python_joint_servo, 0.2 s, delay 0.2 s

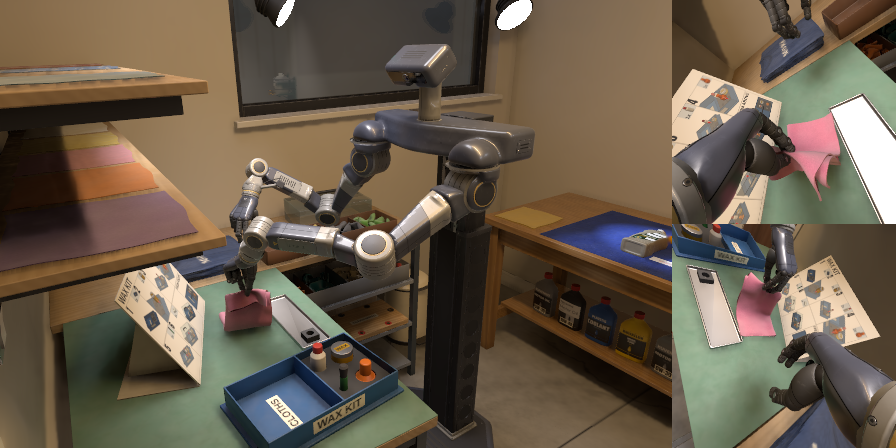R joints 75 46 -43 90 67 -99 -48, 436 -412 982, 0 0 -100, 78 62 0, 40, tips 15 19 125, 24 74 126, 6 75 126, -10 40 66, -22 39 60. L joints -8 69 -66 47 78 -60 -34, 551 -164 935, 0 0 -100, -20 98 0, 0, tips 8 -38 124, 23 -47 124, 10 -55 127, -10 -43 56, -22 -42 51. Torso joints 617. Base. Camera 955 988 1576, -49 -80 -35, -85 53 -3
right.servo_j([1.309, 0.802, -0.747, 1.571, 1.174, -1.735, -0.846])
right.gripper.move(0.040)
right.move_thumb(0.015, 0.019, 0.125)
right.move_index(0.024, 0.074, 0.126)
right.move_middle(0.006, 0.075, 0.126)
right.move_ring(-0.010, 0.040, 0.066)
right.move_little(-0.022, 0.039, 0.060)
left.servo_j([-0.138, 1.206, -1.145, 0.812, 1.360, -1.048, -0.594])
left.gripper.move(0.000)
left.move_thumb(0.008, -0.038, 0.124)
left.move_index(0.023, -0.047, 0.124)
left.move_middle(0.010, -0.055, 0.127)
left.move_ring(-0.010, -0.043, 0.056)
left.move_little(-0.022, -0.042, 0.051)
torso.move(0.617)
base.move(0.000, 0.000, 0.000)

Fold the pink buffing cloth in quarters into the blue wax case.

right.servo_j([1.309, 0.804, -0.746, 1.571, 1.175, -1.736, -0.845])
right.move_ring(-0.010, 0.040, 0.065)
right.move_little(-0.021, 0.039, 0.060)
left.servo_j([-0.075, 1.156, -1.162, 0.815, 1.409, -1.046, -0.734])
left.move_thumb(0.017, -0.062, 0.115)
left.move_index(0.021, -0.039, 0.121)
left.move_middle(0.006, -0.040, 0.119)
left.move_little(-0.021, -0.041, 0.051)
